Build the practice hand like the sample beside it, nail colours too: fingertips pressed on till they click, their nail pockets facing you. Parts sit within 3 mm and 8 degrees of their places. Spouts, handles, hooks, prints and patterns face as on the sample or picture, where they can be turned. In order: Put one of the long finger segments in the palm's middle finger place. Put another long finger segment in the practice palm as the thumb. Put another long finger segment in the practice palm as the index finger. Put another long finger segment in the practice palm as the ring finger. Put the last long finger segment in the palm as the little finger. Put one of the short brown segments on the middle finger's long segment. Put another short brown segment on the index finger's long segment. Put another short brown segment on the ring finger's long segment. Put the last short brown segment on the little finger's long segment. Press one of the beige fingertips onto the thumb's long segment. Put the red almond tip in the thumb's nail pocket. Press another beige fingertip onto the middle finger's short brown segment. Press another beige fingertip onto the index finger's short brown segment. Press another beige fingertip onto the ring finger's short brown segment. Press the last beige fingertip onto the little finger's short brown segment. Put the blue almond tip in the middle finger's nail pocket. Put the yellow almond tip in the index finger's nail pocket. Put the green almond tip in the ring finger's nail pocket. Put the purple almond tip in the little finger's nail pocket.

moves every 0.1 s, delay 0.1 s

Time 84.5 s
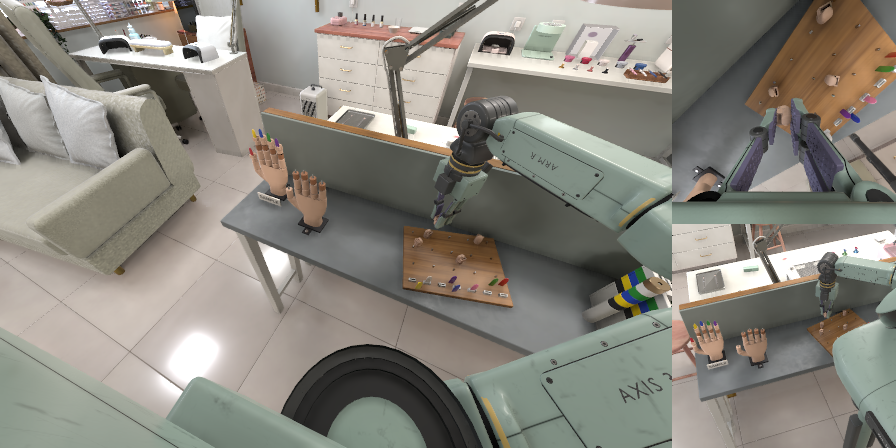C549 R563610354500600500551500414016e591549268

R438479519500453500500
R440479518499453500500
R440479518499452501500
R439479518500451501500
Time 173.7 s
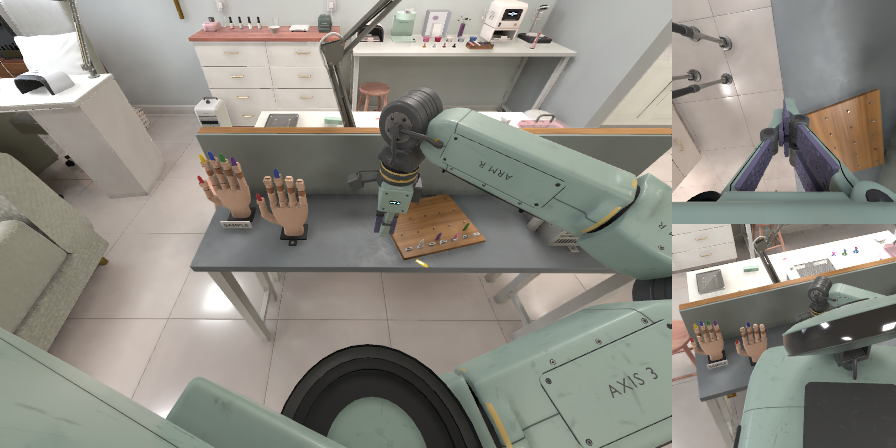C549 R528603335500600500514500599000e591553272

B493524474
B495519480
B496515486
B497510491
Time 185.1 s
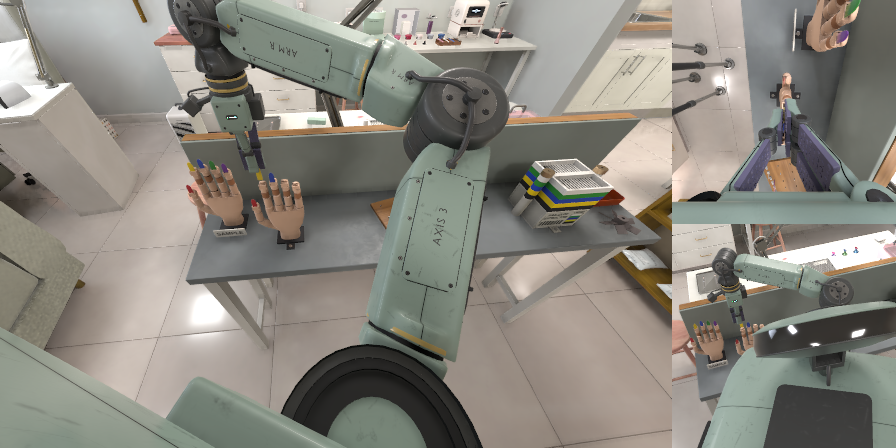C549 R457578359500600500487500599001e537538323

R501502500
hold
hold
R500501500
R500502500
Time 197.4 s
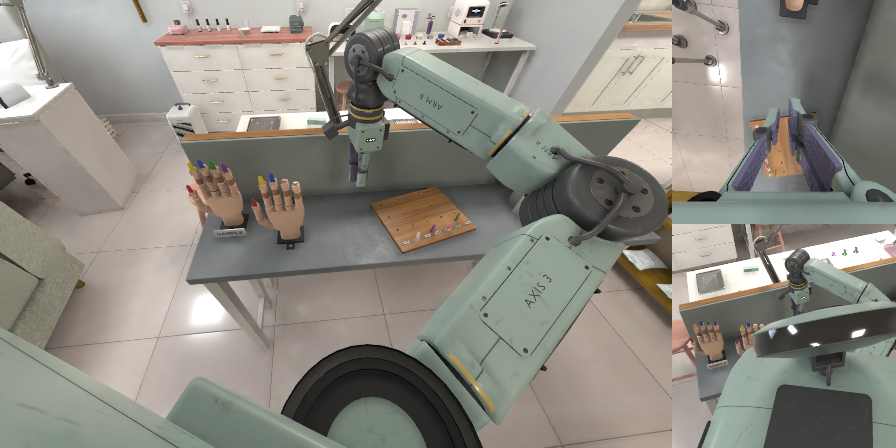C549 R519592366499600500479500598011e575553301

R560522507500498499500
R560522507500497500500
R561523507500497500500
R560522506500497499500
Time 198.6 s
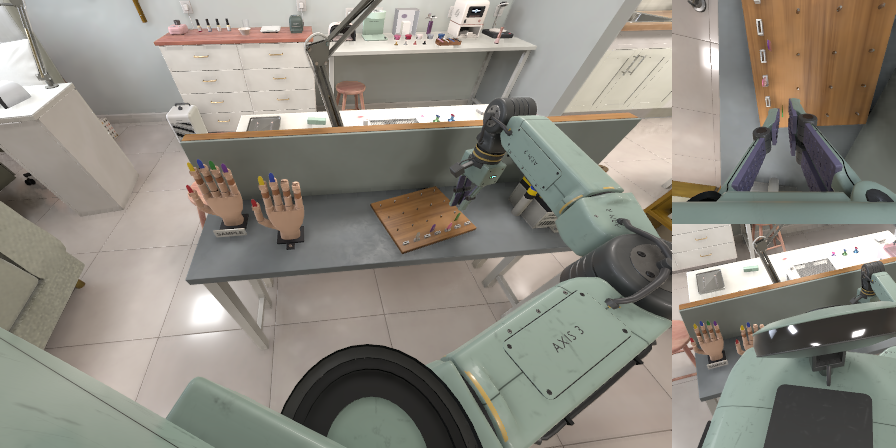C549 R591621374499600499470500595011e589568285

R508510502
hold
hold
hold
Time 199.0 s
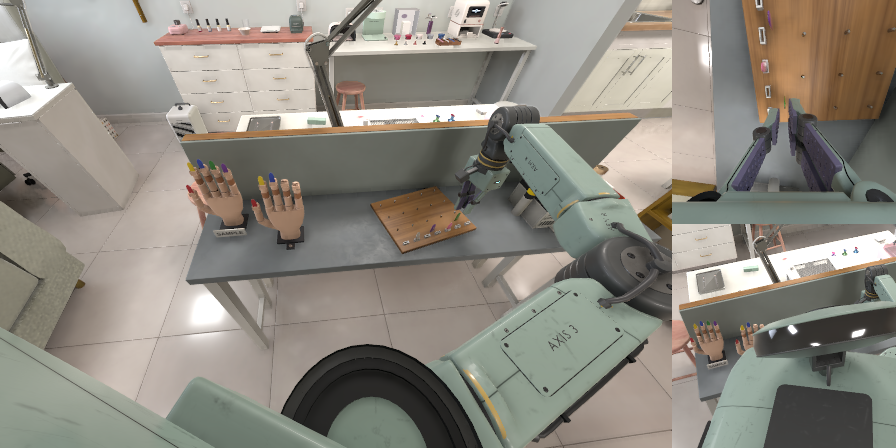C549 R595624375500600499469501595011e589570285

hold
hold
R500499500
hold
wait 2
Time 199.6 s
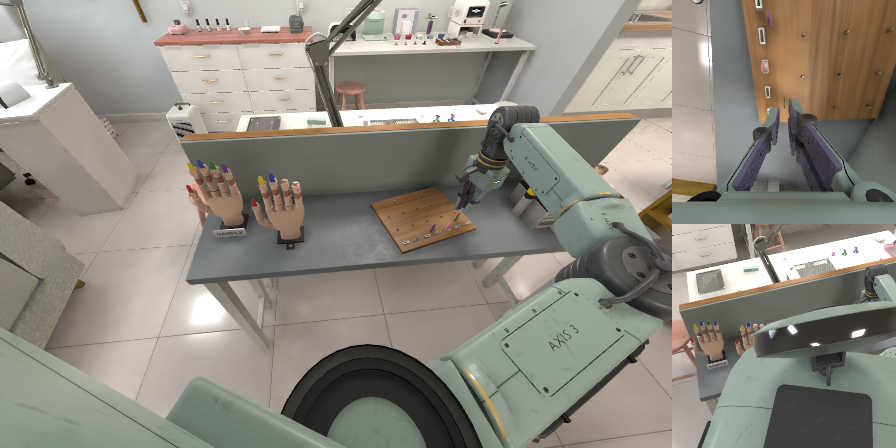C549 R595624375500600500469500595011e589570285

R499504501
R499509501
R499514500
R500514500500500500489
R500510500
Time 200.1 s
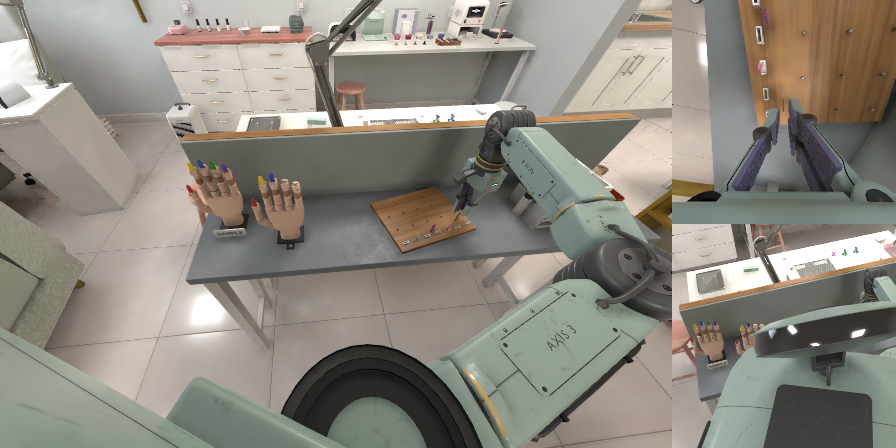C549 R594627375500600500469500595011e589571285

R500505500
hold
hold
hold
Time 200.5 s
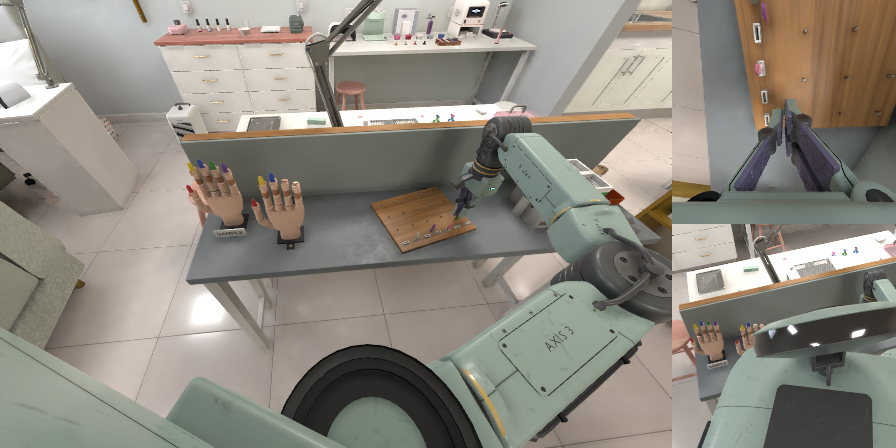C549 R594630375500600500469500595001e589573285

R499487499
R493473499
R476463497
R457464496500501500500
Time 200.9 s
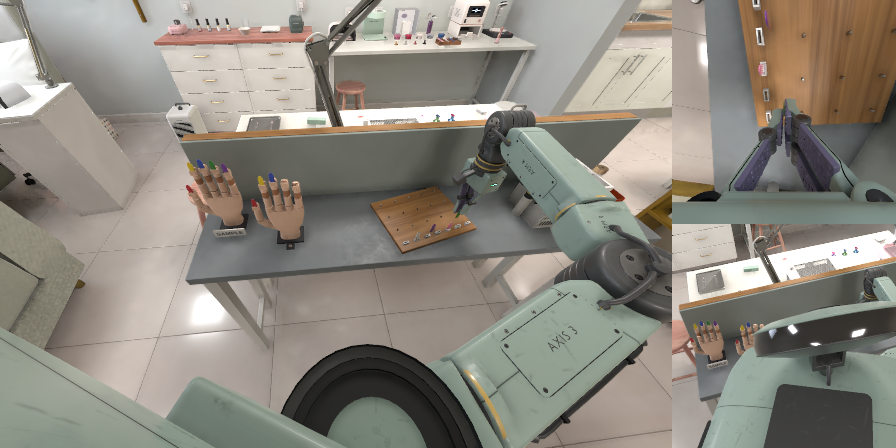C549 R593624375500600500469500595001e589570285

R445468494500502500500
R440471493500503501500
R437474493500504501500
R438475493499504501500
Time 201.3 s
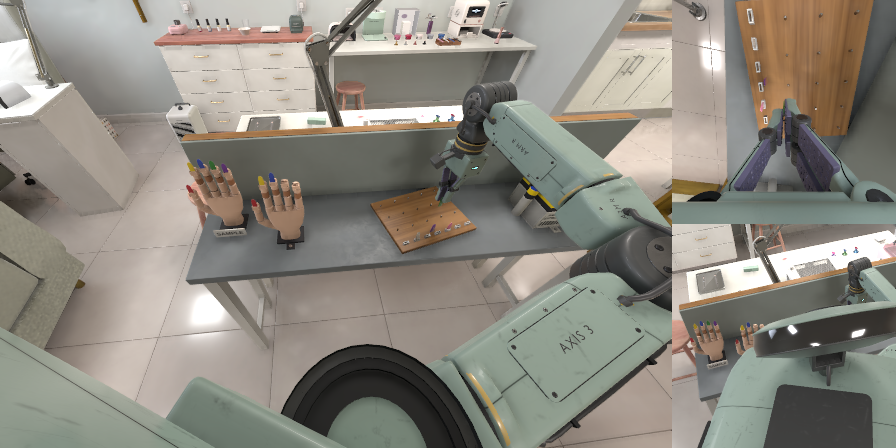C549 R573611373501600501472500596001e589562284

R439475493499504501500
R438475493500504501500
R437474493500504501500
R438475494499505501500
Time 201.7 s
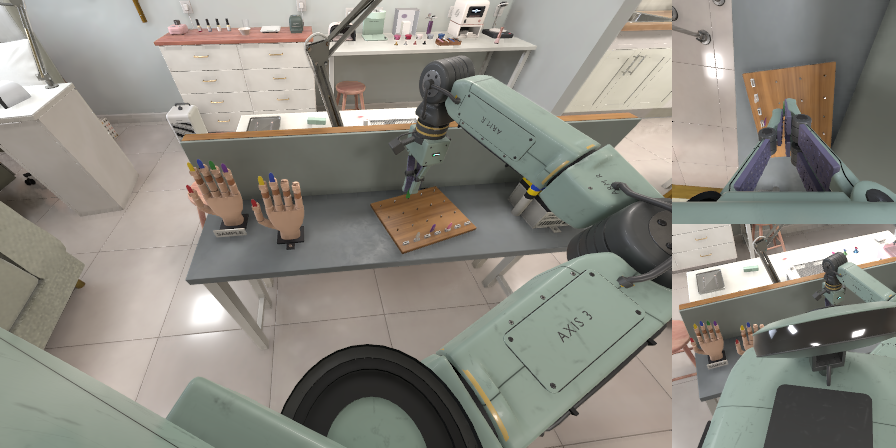C549 R544599369501600501478499598001e583553290

R438475494499505501500
R438475493500504500500
R439475493500504500500
R438474493500504501500
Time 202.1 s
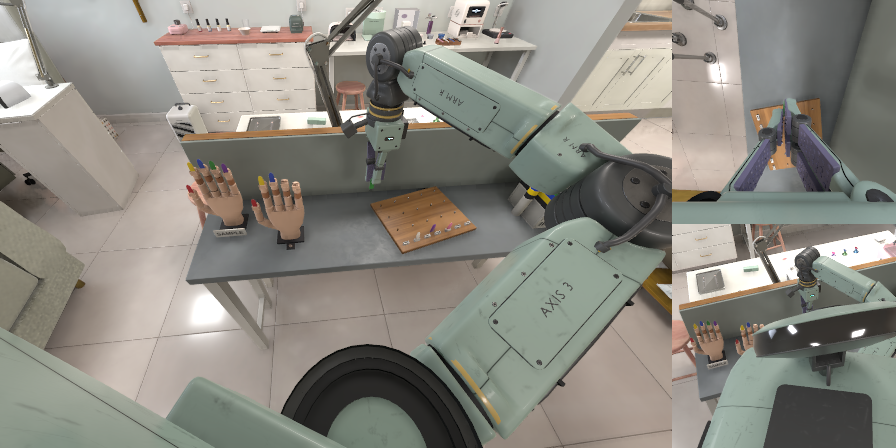C549 R522590367500600500484500599001e576547297

R440476493500504501500
R440475493500504501500
R437475493500503500500
R441479494500502500500
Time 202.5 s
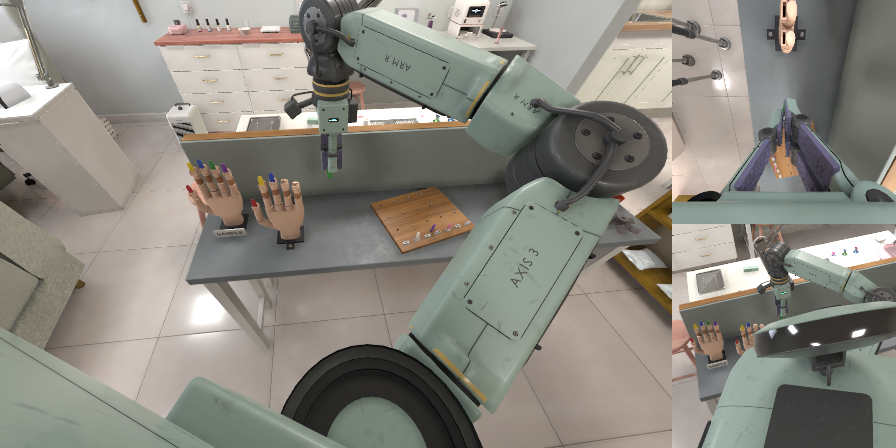C549 R496579364500600500490500599001e563538307

R449492495e469502524
R461505496500501501500e479514523
R478517498
R492520499
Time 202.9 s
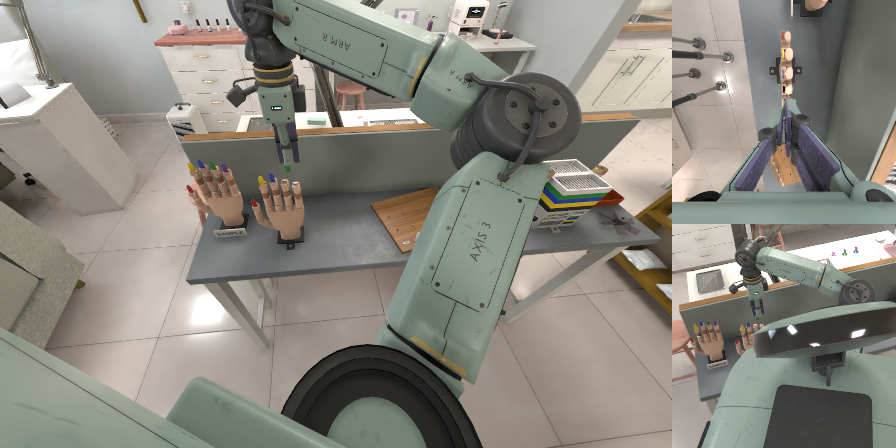C549 R475575361500600500492500600001e549537316

R500514499
hold
hold
hold
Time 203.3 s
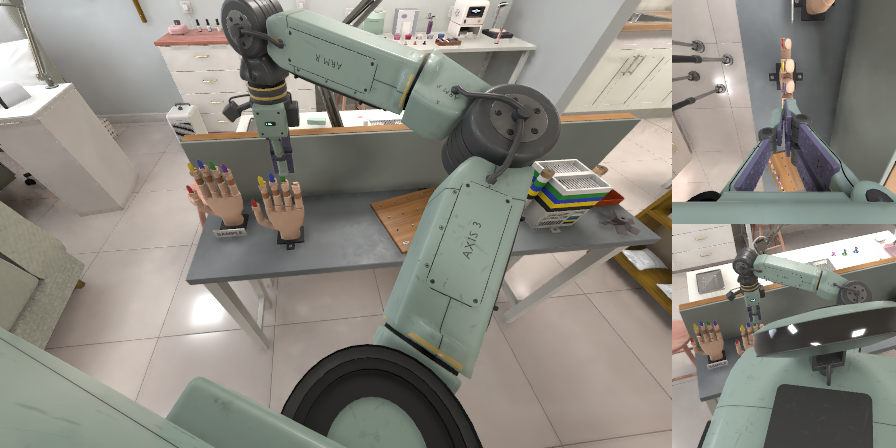C549 R472581361500600500492500600001e549540318

R500501501
R500502501
R500504500
R501505500
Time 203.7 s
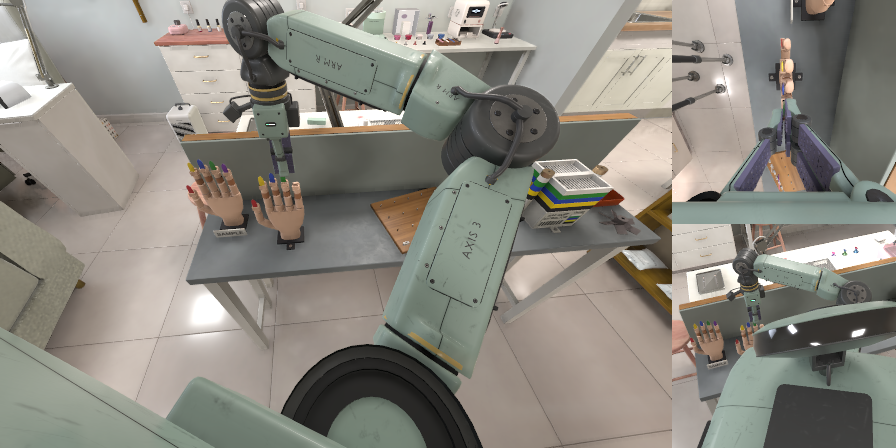C549 R472581361500600500492500600001e549540318

R501505500
R500505500
R500507500
R500500500
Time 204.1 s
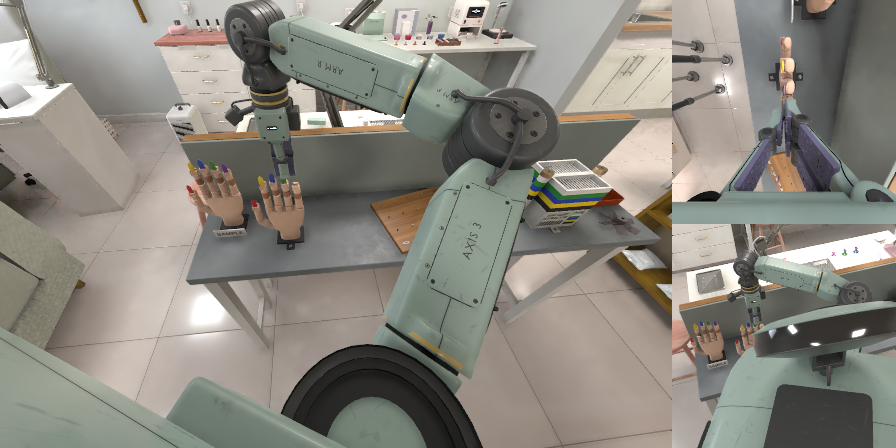C549 R473583361500600500492500600001e550541318

R500498500
hold
hold
hold
hold
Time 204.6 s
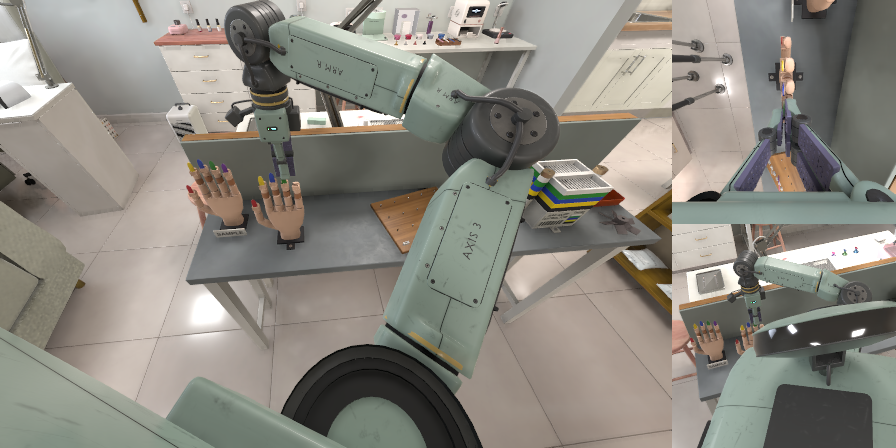C549 R473583361500600500492500600001e550541318

R499499500
R499502500
R500504501
R500507501
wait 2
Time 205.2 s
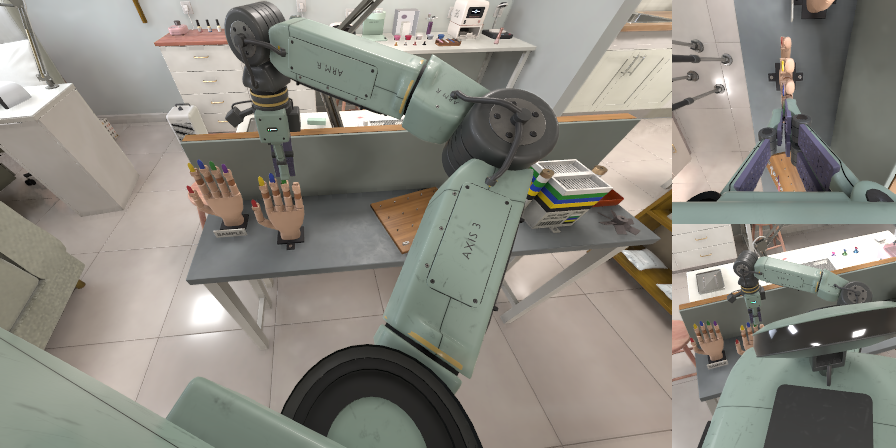C549 R473584361500600500492500600001e550542318

hold
R500500500
R500497500500500500510
R500496500500500500504
hold
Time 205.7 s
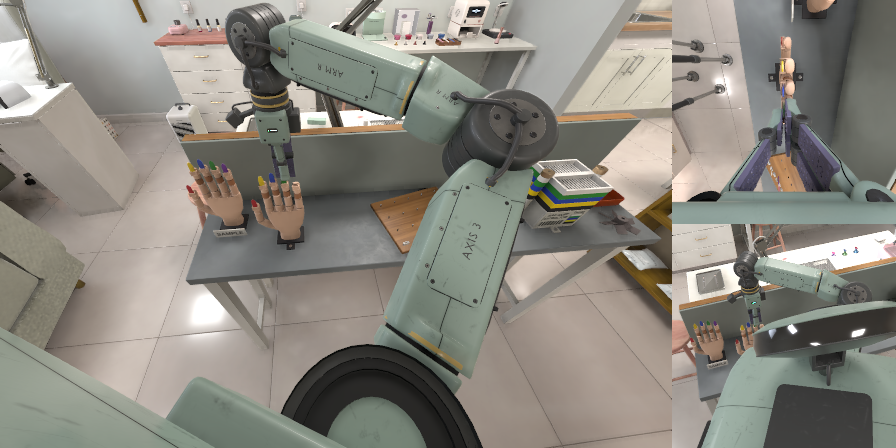C549 R473584361500600500492500600001e550541318

hold
R500501500
hold
hold
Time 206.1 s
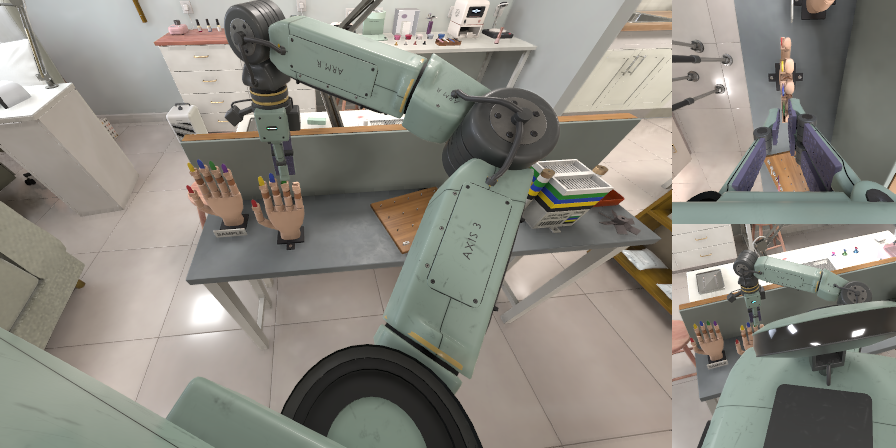C549 R473583361500600500492500600010e550541318

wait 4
R500501500
hold
hold
hold
R500489500
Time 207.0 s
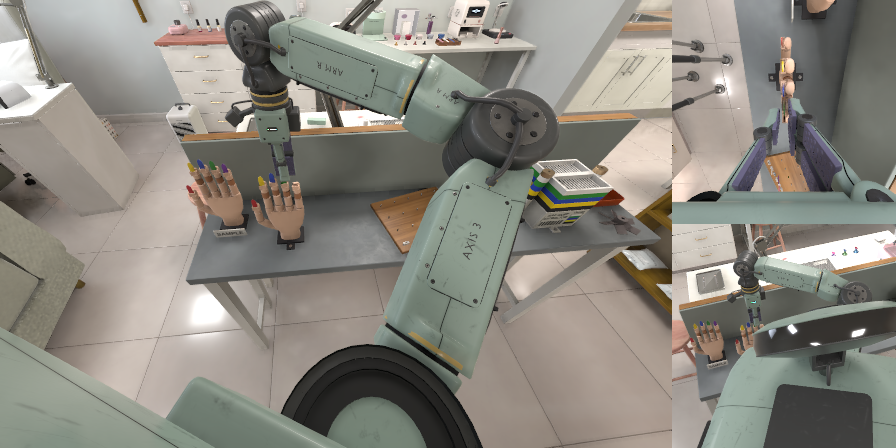C549 R473583361500600500492500600010e550541318

R500480500
R500483499
R500495500500500500490
R501502501
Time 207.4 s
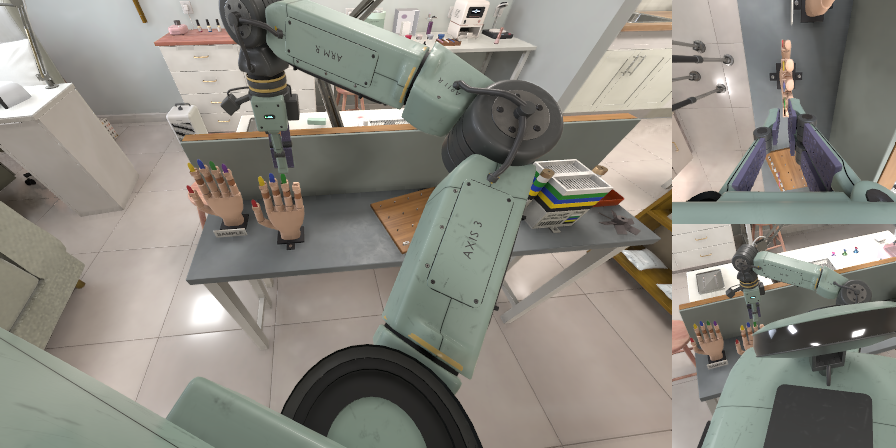C549 R473578361500600500492500600009e549539317

R500504501
R500503500
hold
hold
